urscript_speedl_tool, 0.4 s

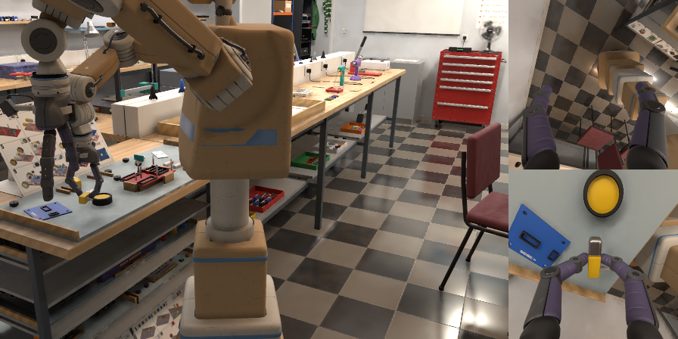R -478 515 1296, -1 100 -1, 100 1 -7, 12, tips 0 -13 145, 0 16 146. L -335 288 802, 0 100 0, -6 0 100, 126, tips 0 75 146, 0 -74 147. Base. Camera 588, 0 32 95, 100 -2 0

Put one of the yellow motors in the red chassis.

speedl(in_tool([0.208, 0.100, -0.012, 0.01, 0.01, 0.35]), a=5) # right
rq_move(255) # right
set_thumb([0.000, 0.000, 0.000]) # right
set_index([0.000, 0.000, 0.000]) # right
speedl(in_tool([0.000, 0.001, 0.000, 0.00, 0.00, 0.00]), a=5) # left
rq_move(0) # left
set_thumb([0.000, 0.000, 0.000]) # left
set_index([0.000, 0.000, 0.000]) # left
set_base([0.000, 0.000, 0.000])
